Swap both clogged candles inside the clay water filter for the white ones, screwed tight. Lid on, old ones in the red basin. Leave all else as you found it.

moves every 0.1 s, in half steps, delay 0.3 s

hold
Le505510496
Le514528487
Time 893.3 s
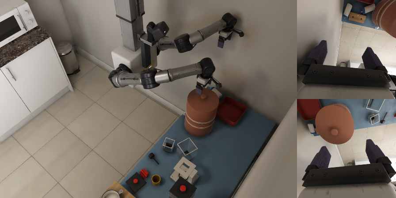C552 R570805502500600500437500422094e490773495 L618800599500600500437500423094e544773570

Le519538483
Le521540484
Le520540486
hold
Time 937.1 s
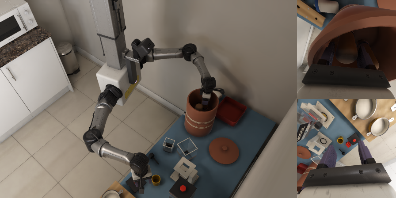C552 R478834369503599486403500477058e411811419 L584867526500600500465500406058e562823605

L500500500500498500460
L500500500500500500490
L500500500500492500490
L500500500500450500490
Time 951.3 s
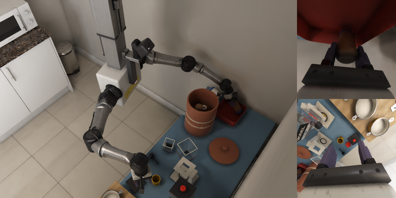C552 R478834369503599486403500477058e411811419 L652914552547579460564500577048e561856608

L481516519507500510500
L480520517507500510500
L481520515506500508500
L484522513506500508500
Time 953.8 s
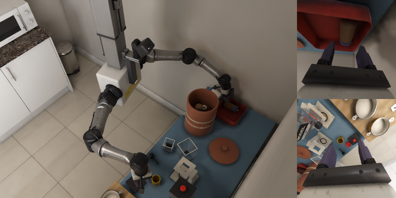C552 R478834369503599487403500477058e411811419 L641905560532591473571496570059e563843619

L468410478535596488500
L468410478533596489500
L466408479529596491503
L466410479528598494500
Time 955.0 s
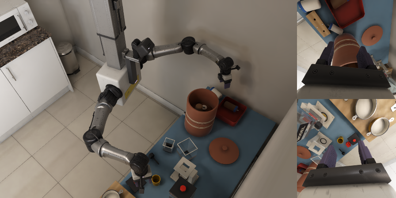C552 R478834369503599486403500477058e411811419 L616846544511599490513489401062e560812611

L401502424507550505500
L401506424507546505500
L404506426505544504500
L421504440505536504500
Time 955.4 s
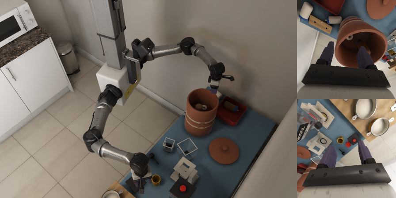C552 R478834369503599487403500477058e411811419 L595842528505600496462498408062e558808603

L443502458503526505500e487494464
L473502478501514502500
L493500495
L500500500
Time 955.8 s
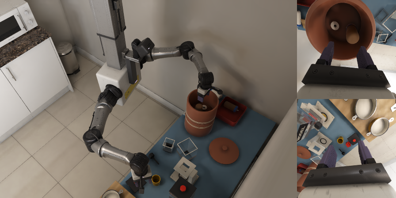C552 R478834369503599486403500477058e411811419 L575843513501600500434500425062e556808592

hold
hold
hold
L500518500
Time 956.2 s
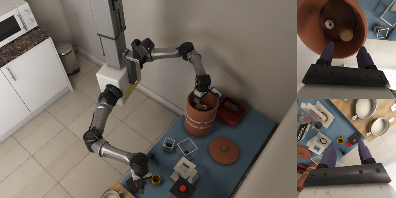C552 R478834369503599487403500477058e411811419 L571843510500600500429500429062e555807589

L500542500
L501564502
L500576500
L500572500
L500558500
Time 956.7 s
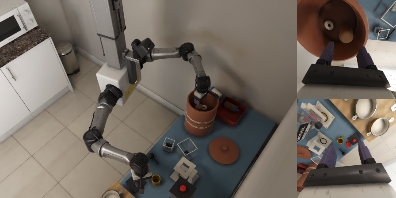C552 R478834369503599486403500477058e411811419 L571847510500600500429500429062e556809590

L501548502
L500540500
L500522500
hold
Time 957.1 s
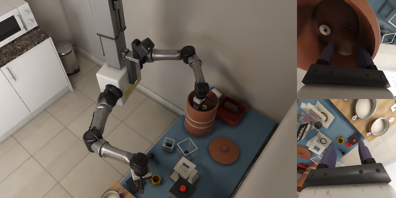C552 R478834369503599487403500477058e411811419 L571862510500600500429500429062e558817590

L500500500
L500500500500500500460
L500500500500500500460
L500500500500502500460
hold
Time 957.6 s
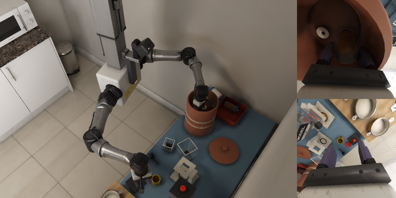C552 R478834369503599486403500477058e411811419 L571868510500600500429500429062e558820591

L500500500500500500460
L500500500500498500460
L500500500500500500490
L500500500500500500490
L500500500500500500490
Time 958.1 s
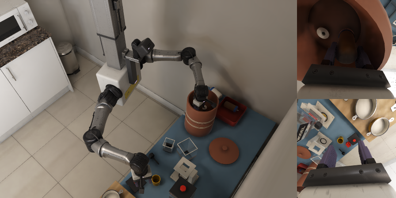C552 R478834369503599487403500477058e411811419 L571868510500600500429500430049e559820591

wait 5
L500500500500450500500
L500500500500400500500e497486499
L499500498500382500500
L499500498500382500500
L499500498498382501500
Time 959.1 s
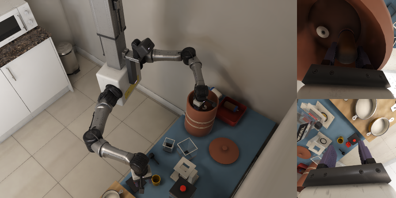C552 R478834369503599486403500477058e411811419 L571868510500600500440500420048e558819591

L499500498498384501500e496482500
L499500498500384500500
L499500498500382500500
L499500498500382500500
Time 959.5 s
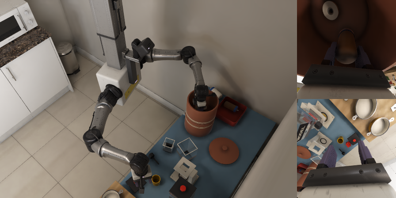C552 R478834369503599487403500477058e411811419 L571868510500600500524500403048e558817590

L499500498500382500500
L499500498500382500500e493478495
L499500498500384500500
L499500498500384500500
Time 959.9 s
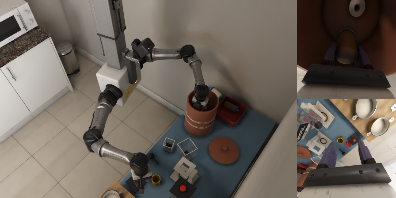C552 R478834369503599487403500477058e411811419 L571868510500600500590500457048e557813590

L499500498500382500500
L499500498500382500500
L499500498500384500500
L499500498500384500500e488474490
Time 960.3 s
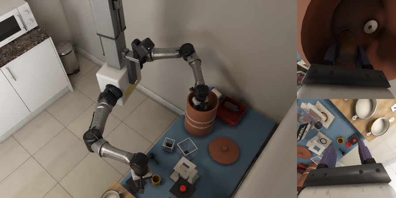C552 R478834369503599487403500477058e411811419 L571867510500600500590500543048e555809589

L500500500500382500500
L500500500502382499500
L500500500502384499500
L500500500500384500500
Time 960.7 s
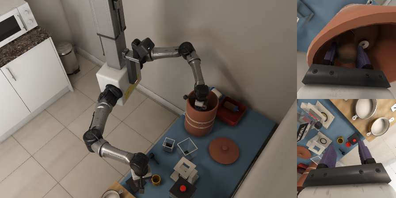C552 R478834369503599487403500477058e411811419 L571867510500600500523500597048e554804588

L500500500500390500500
L500500500500432500500
L500500500500476500500
hold
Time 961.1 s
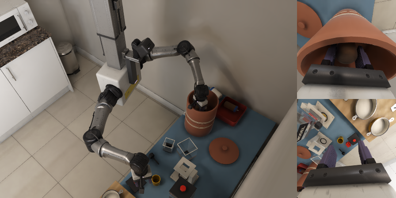C552 R478834369503599487403500477058e411811419 L571867510500600500449500586048e551799586

hold
L500500500500500500510
hold
hold
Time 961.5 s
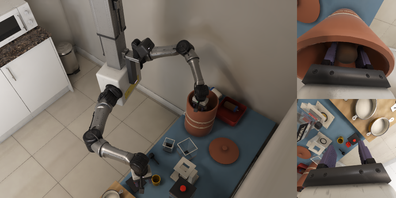C552 R478834369503599486403500477058e411811419 L571867510500600500418500557048e550798586

hold
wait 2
L500500500500508500500
L500500500500550500500e503506501
L500500500500594500500
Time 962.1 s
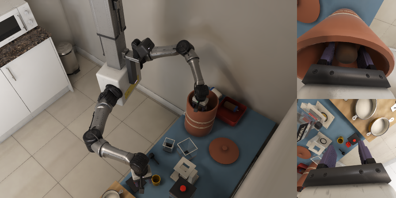C552 R478834369503599486403500477058e411811419 L571867510500600500418500557058e550798586

L500500500502614499500
L500500500500616500500
L500500500500616500500
L500500500500616500500
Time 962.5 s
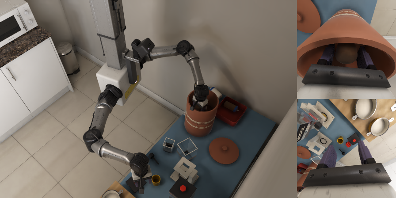C552 R478834369503599487403500477058e411811419 L571867510500600500444500583058e551799586

L500500500500618500500
L500502500500618500500e507516505
L500500500500618500500
L500500500500616500500
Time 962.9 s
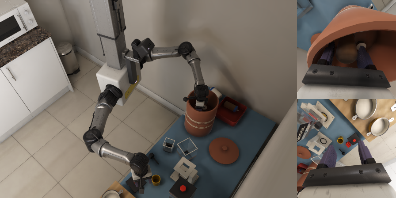C552 R478834369503599487403500477058e411811419 L571867510500600500529500596058e554805588

L502500499500616500500
L500500500500616500500
L500500500500618500500
L500500500500618500500e504512503
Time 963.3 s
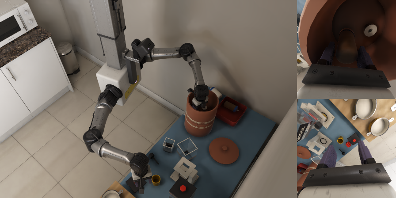C552 R478834369503599486403500477058e411811419 L571867510500600500593500538058e556809589

L500502500500616500500
L500500500500616500500
L500500500500618500500
L500500500500618500500
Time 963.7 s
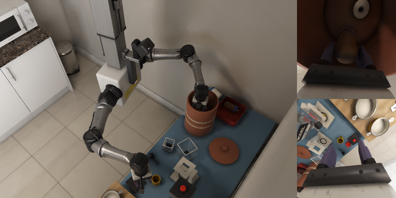C552 R478834369503599487403500477058e411811419 L571867510500600500588500452058e557813590

L500500500500616500500e503508501
L500500500500616500500
L500500500500618500500
L500502500500610500460
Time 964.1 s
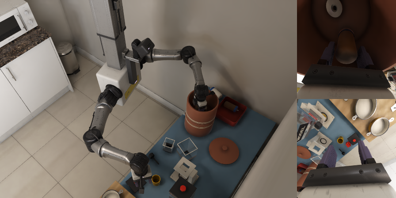C552 R478834369503599487403500477058e411811419 L571867510500600500529500404058e558817591

L500500500502568499460
L500500500502524499460
hold
L500500500500500500460
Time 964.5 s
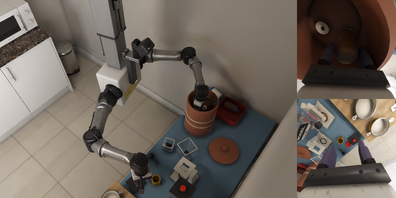C552 R478834369503599486403500477058e411811419 L571867510500600500437500422058e559819591

L500500500500498500490
L499500498500490500490
L499500498500450500490
L500500500500408500500e497488499
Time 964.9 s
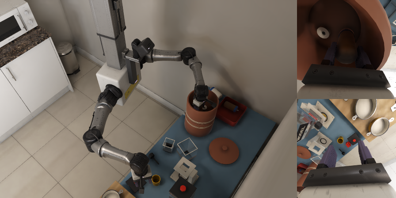C552 R478834369503599487403500477058e411811419 L571867510500600500429500430049e559820591

L500500500500388500500
L499500498500384500500
L499500498500382500500e496484500
L499500498500382500500
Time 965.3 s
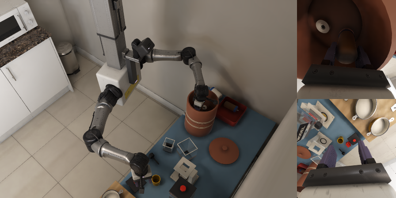C552 R478834369503599487403500477058e411811419 L571867510500600500450500414049e558818590

L499500498500382500500
L499500498499384498500
L499500498499384498500e495480498
L499500498500382500500
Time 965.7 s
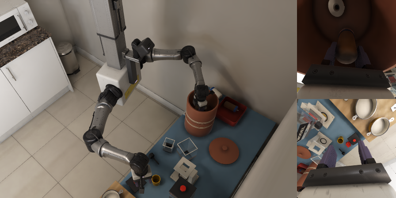C552 R478834369503599487403500477058e411811419 L571867510500600500535500406049e558815590

L499500498500382500500
L499500498499384498500
L499500498500384500500e491478496
L499500498500382500500
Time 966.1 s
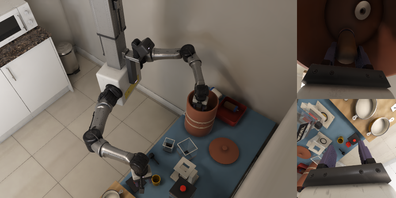C552 R478834369503599487403500477058e411811419 L571867510500600500598501478049e557812590

L499500498500382500500
L499500498500384500500
L499500498502384499500
L500500500502382499500
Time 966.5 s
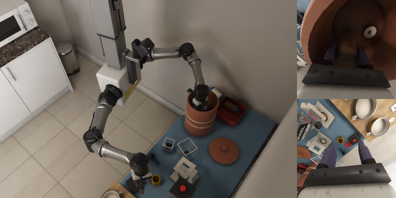C552 R478835369503599487403500477058e411811419 L571867510500600500578500562049e555808589

L500500500500382500500e487472489
L500500500500384500500
L500500500500384500500
L500500500500390500500
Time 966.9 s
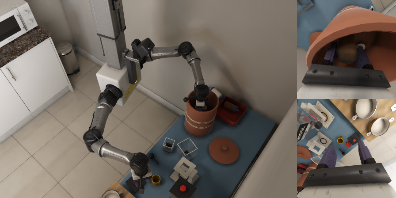C552 R478834369503599487403500477058e411811419 L571867510500600500501500600049e553804588

L500500500500432500500
L500500500500476500500
hold
hold
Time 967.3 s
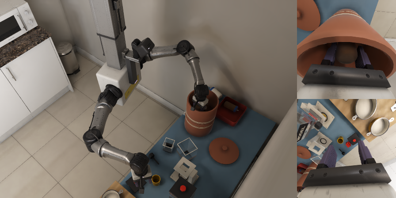C552 R478834369503599486403500477058e411811419 L571867510500600500425500566049e550798586

L500500500500500500510
hold
hold
hold
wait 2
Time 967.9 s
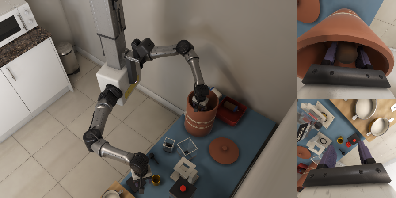C552 R478834369503599487403500477058e411811419 L571867510500600500418500557049e550798586

L500500500500508500500
L500500500500550500500
L500500500500594500500
L500500500500614500500
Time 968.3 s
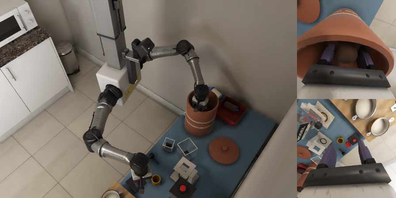C552 R478834369503599486403500477058e411811419 L571867510500600500418500557059e550798586

L500500500502616499500
L500500500500616500500e509518504
L500502500500616500500
L500500500500618500500
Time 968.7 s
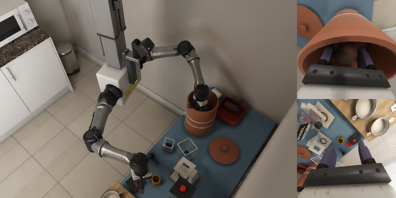C552 R478834369503599487403500477058e411811419 L571867510500600500464500593059e552802587

L500500500500618500500
L502500499500616500500
L500502500500616500500
L500500500500616500500e505514504
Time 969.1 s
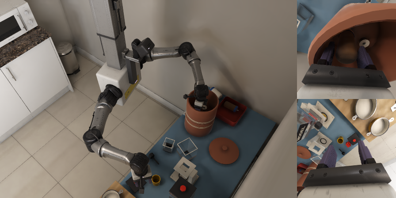C552 R478834369503599486403500477058e411811419 L571867510500600500550500587059e554806588

L500500500500618500500
L500498500500618500500
L500500500500616500500
L500502500500616500500
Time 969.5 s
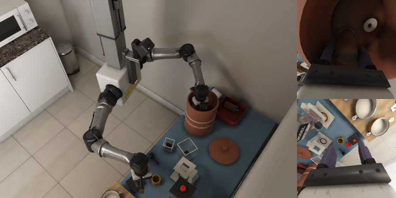C552 R478834369503599487403500477058e411811419 L571867510500600500599500517059e556811590

L500500500500618500500e503508501
L500500500500618500500
L500500500500616500500
L500502500500616500500
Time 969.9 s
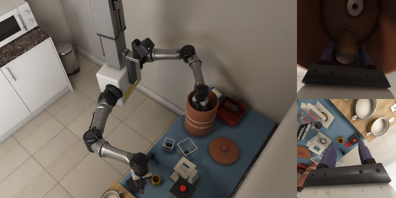C552 R478834369503599487403500477058e411811419 L571867510500600500582500443059e557815590

L500500500500616500500
L500500500502618499500
L500500500500610500460
L499500498500568500460
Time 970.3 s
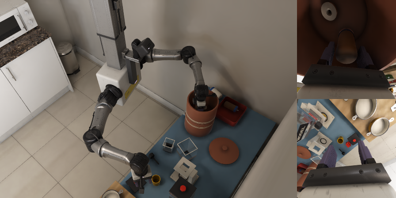C552 R478834369503599486403500477058e411811419 L571867510500600500496500400059e558817591

L500500500500524500460
hold
L500500500500498500460
L500500500500498500490
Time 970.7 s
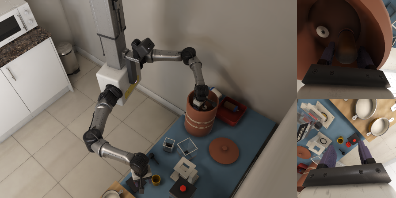C552 R478834369503599486403500477058e411811419 L571867510500600500430500429058e559820591

L500500500500492500490e499494498
L500500500500450500490e497486499
L500500500500406500500
L499500498500388500500
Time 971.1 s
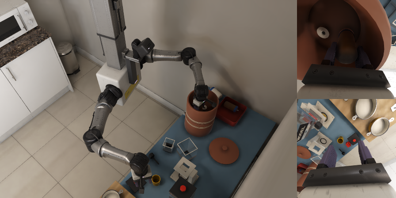C552 R478834369503599487403500477058e411811419 L571867510500600500429500429048e559820591

L499500498500384500500
L499500498500382500500
L500500500500382500500e496484497
L500500500500384500500
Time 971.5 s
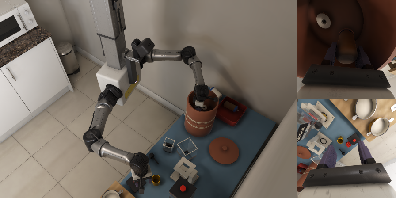C552 R478834369503599487403500477058e411811419 L571867510500600500480500402048e558818591

L499500498500384500500
L499500498500382500500
L499500498500382500500e494482497
L499500498500384500500
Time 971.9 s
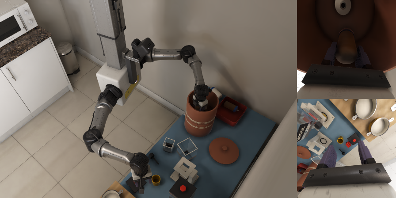C552 R478834369503599487403500477058e411811419 L571867510500600500554500416048e557815590

L499500498500384500500
L499500498500382500500
L499500498500382500500e491476496
L499500498500382500500
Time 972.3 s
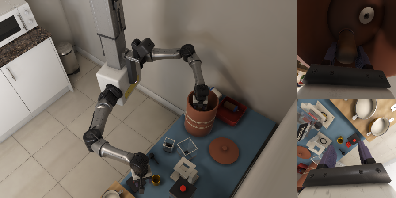C552 R478835369503599487403500477058e411811419 L571867510500600500600500500048e556811590

L499500498500384500500
L499500498500384500500
L500500500500382500500
L500500500500382500500e486474491
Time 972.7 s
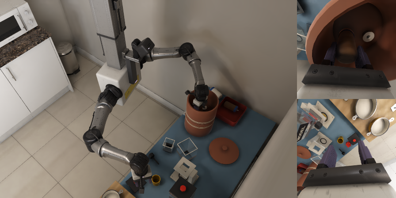C552 R478834369503599487403500477058e411811419 L571867510500600500563500578048e555807589

L499500498500384500500
L499500498500384500500
L500500500502390499500
L500500500502432499500
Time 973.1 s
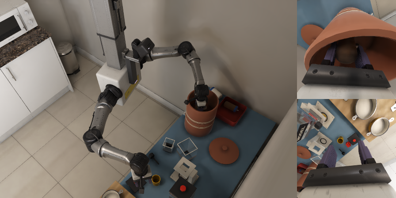C552 R478834369503599487403500477058e411811419 L571867510500600500479500598048e553802587

L500500500502476499500
hold
hold
L500500500500500500510
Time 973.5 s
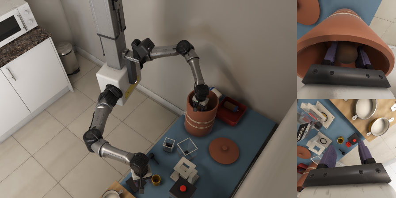C552 R478834369503599486403500477058e411811419 L571867510500600500419500559048e550798586

hold
hold
hold
hold
hold
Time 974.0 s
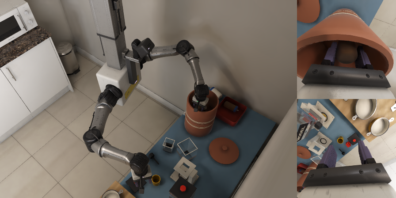C552 R478834369503599486403500477058e411811419 L571867510500600500418500557050e550798586

L500500500500508500500
L500500500500550500500
L500500500500594500500
L500500500500614500500
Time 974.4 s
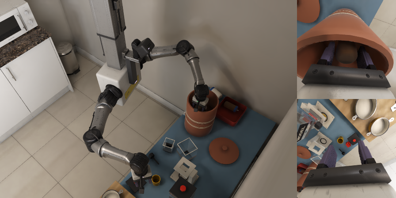C552 R478834369503599486403500477058e411811419 L571867510500600500418500558058e550798586

L500500500500616500500
L500500500500616500500e510518506
L500500500500618500500
L500500500500616500500
